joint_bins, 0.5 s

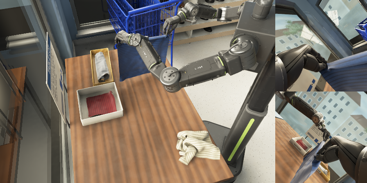R joints 36 47 -37 122 62 -46 1, 502 -76 1129, 31 39 -87, 52 69 50, 0, tips 12 31 105, 16 40 105, 3 41 107, -10 38 103, -23 40 92. L joints 64 33 -63 82 28 -34 42, 722 106 1134, 53 -20 -82, -77 28 -57, 0, tips 13 -31 105, 21 -38 104, 5 -39 106, -11 -38 103, -24 -40 92. Torso joints 841. Base. Camera 133 1060 1906, 31 -60 -74, -90 -43 -3

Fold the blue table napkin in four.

117 121 124 135 106 130 137 1 128 128 128 128 128 128 128 128 128 128 128 128 128 128 128 116 139 132 139 121 133 132 0 128 128 128 128 128 128 128 128 128 128 128 128 128 128 128 128 128 128 128
